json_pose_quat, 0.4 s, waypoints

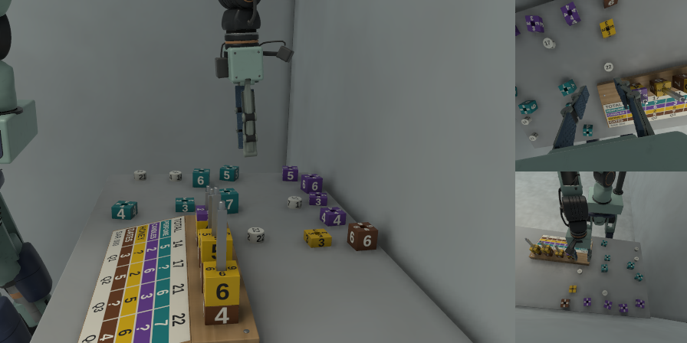R 526 -109 1000, 8 0 -100, -6 -100 -1, 58. Base. Camera 308 -993 1197, 25 93 -27, 97 -25 4
{"arm": {"position": [0.526, -0.109, 1.000], "rotation": [0.003, -0.999, 0.028, -0.040], "gripper": 0.058}, "base": [0.000, 0.000, 0.000]}

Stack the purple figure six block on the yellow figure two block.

{"arm": {"position": [0.627, -0.003, 0.955], "rotation": [0.005, -0.996, 0.004, -0.090]}}
